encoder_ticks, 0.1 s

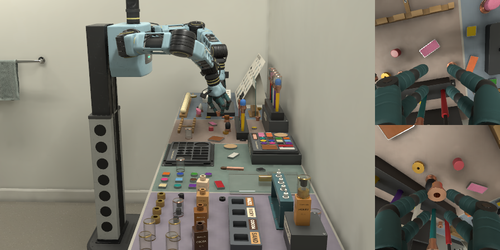R joints 97 36 -118 113 72 -50 -51, 458 -61 932, 25 24 -94, -70 71 0, 24, tips 18 -21 131, 19 20 131, -19 18 130, -19 -19 131. L joints 95 29 -106 101 91 -76 -30, 446 76 962, 0 1 -100, 19 98 0, 27, tips 19 22 131, 19 -21 131, -19 -22 131, -19 22 131. Torso joints 759. Base. Camera 450 -2092 1424, -7 96 -27, 100 7 -2
3153,2457,710,3329,2872,1484,1464,24,18,-21,131,19,20,131,-19,18,130,-19,-19,131,3125,2379,837,3201,3085,1188,1710,27,19,22,131,19,-21,131,-19,-22,131,-19,22,131,759,0,0,2048

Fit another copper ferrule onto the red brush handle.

3182,2370,776,3237,2986,1426,1417,21,18,-19,130,19,18,131,-19,18,130,-19,-19,130,3122,2506,800,3341,3032,1204,1720,28,19,22,132,19,-22,131,-19,-22,131,-19,22,131,759,0,0,2048
